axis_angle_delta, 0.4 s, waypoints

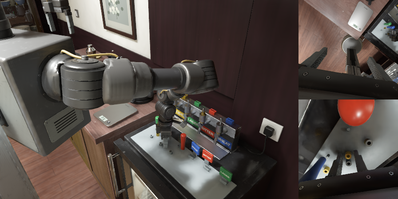R 470 -266 24, 0 1 -100, -87 -50 -1, 31. L 384 186 559, 0 0 -100, 0 -100 0, 110. Base. Camera -229 -616 766, 72 45 -53, 50 -86 -4

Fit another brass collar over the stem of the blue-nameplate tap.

right position: 0.0 0.0 0.1; gripper: 1.2
left position: 0.0 0.0 0.0
base: 0.0 0.0 0.0
